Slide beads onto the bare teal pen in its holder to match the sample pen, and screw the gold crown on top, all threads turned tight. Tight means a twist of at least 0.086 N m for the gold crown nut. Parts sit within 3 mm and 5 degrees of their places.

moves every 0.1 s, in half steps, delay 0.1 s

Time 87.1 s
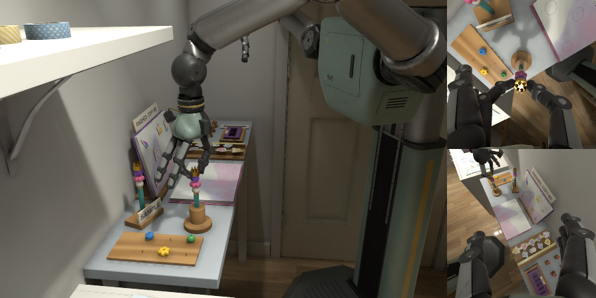C522 R501537546459573446415490552126t500425645i523574647m500574647r477574647e565508647 L482590445500600500574500567017t500517644i523413641m500482647r477415642e546488414

L511458498t500501500m500501499
L529432499t500503500m500499499
L551418501t500502500
L571420501t500503500i500493495m500497500r500492495
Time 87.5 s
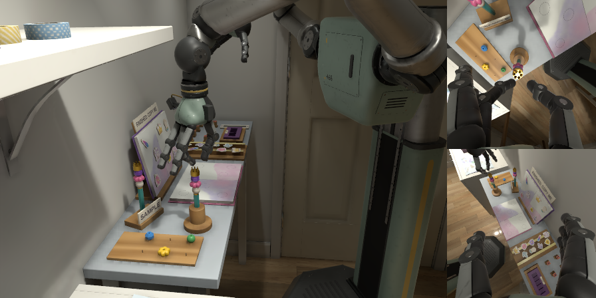C522 R501538546459573446415490552126t500425645i523574647m500574647r477574647e565509647 L486580445500600500575500567019t500519644i523413641m500482647r477415642e550483413

L584434499i500489492r500487491
L586452499t500502500i500488491
L577468500r500491493
L557482500i500494495r500493494
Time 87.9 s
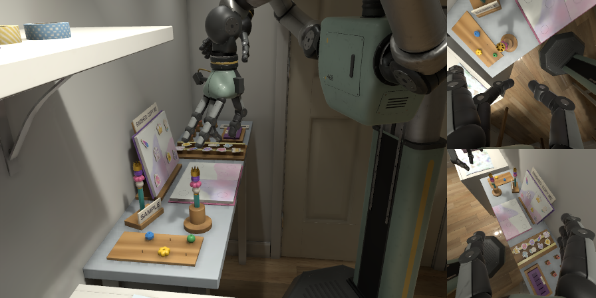C522 R501537546459573446415490552126t500425645i523574647m500574647r477574647e565508647 L503567445499600500574500567024t500521644i523403634m500480647r477404635e564475406

L536492501t500501500i500496496r500496496
L520498500r500496497
Lr500496497
hold
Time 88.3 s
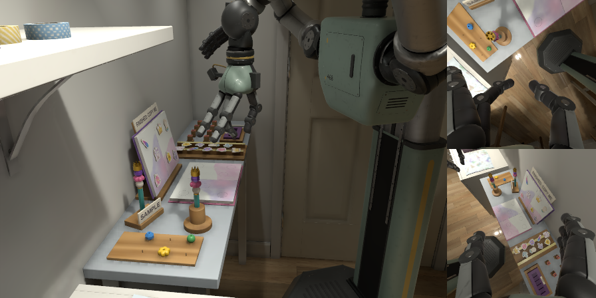C522 R501537546459573446415490552126t500425645i523574647m500574647r477574647e565508647 L510566445500600500574500567025t500522644i523401632m500479647r477400632e570474402

Li500498498r500498498
hold
Li500498498
Lr500498498
Li500498498
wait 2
Li500496496
hold
Li500495496
hold
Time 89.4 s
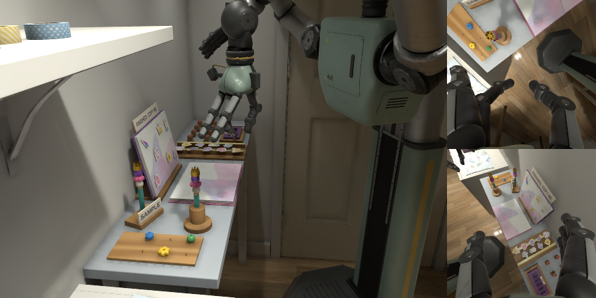C522 R501537546459573446415490552126t500425645i523574647m500574647r477574647e565508647 L510566445500600500574500567025t500522644i523405636m500479647r477399631e570474402

hold
Li500496496
